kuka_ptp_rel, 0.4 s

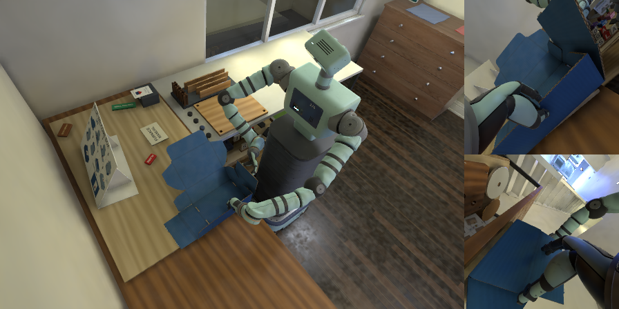R joints 66 33 -111 109 -31 -89 76, 437 1 899, 99 3 -11, -1 97 25, 81, tips 13 -9 104, 18 87 105, 3 88 105. L joints 59 27 -34 46 116 -88 -50, 586 127 869, 1 -11 -99, -6 99 -11, 0, tips 13 -37 101, 19 -46 104, 0 -46 105. Torso joints 280. Base. Camera 1027 532 2050, -42 -45 -79, -80 60 9

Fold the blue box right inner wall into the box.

R: PTP_REL {A1 0.19, A2 3.30, A3 -5.94, A4 -4.89, A5 -15.21, A6 3.54, A7 11.36}
L: PTP_REL {A1 -0.08, A2 -0.16, A3 0.03, A4 -0.33, A5 -0.09, A6 0.13, A7 -0.36}
L: SET_thumb({thumb_x -0.1, thumb_y 1.0, thumb_z 1.0})
L: SET_middle({middle_x 0.1, middle_y 0.2, middle_z -0.9})
